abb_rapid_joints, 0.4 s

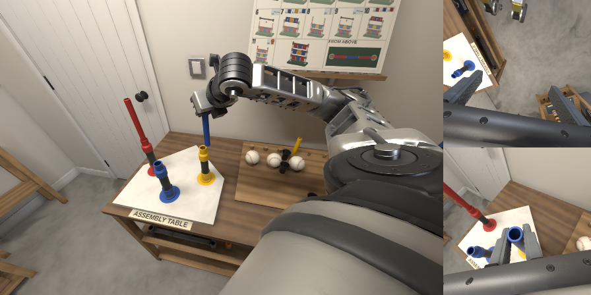R joints 62 74 -46 133 -128 86 63, 458 -314 369, 73 -14 -67, -19 -98 0, 20. L joints 160 40 -112 101 -35 107 -122, 292 177 570, 0 0 -100, 0 100 0, 110. Torso joints 484. Base. Head -43 40. Camera 102 -58 586, 56 -52 -64, -68 -73 0
T_ROB_R: MoveAbsJ [61.8,73.9,-46.5,133.1,-127.8,86.3,62.8], vmax, fine, tool0;
T_ROB_R: g_MoveTo 20.3;
T_ROB_L: MoveAbsJ [159.7,40.4,-112.1,100.5,-35.2,107.1,-121.7], vmax, fine, tool0;
T_ROB_L: g_MoveTo 110.0;
Set_torso [483.7];
Set_base [0.0,0.0,0.0];
Set_head [-43.0,40.1];

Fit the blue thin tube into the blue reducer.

T_ROB_R: MoveAbsJ [70.4,54.6,-51.8,126.3,-129.4,91.0,57.8], vmax, fine, tool0;
T_ROB_R: g_MoveTo 1.3;
T_ROB_L: MoveAbsJ [159.6,40.5,-112.1,100.7,-35.2,107.0,-121.7], vmax, fine, tool0;
Set_torso [484.5];
Set_head [-42.9,40.0];
